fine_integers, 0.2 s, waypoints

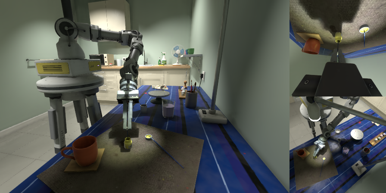R 427 -268 81, 20 -72 -67, 97 26 0, 4. Camera 580 -639 302, -22 93 -28, 97 23 -2
42724,-26838,8066,14602,19031,-6445,374

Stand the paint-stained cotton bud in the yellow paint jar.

42654,-26798,7749,14597,19039,-6439,9
